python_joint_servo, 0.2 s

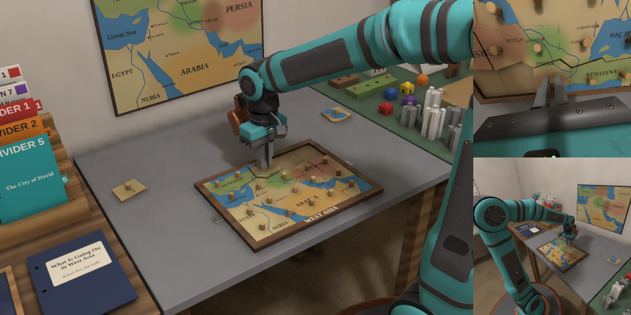R joints -36 -7 126 0 62 5, 446 279 30, 0 0 -100, -51 86 0, 10. Camera -534 419 702, 83 -6 -55, -11 -99 -6
arm.servo_j([-0.628, -0.127, 2.193, -0.004, 1.074, 0.090])
arm.gripper.move(0.010)

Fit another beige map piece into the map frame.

arm.servo_j([-0.630, -0.124, 2.198, -0.004, 1.065, 0.092])
arm.gripper.move(0.000)
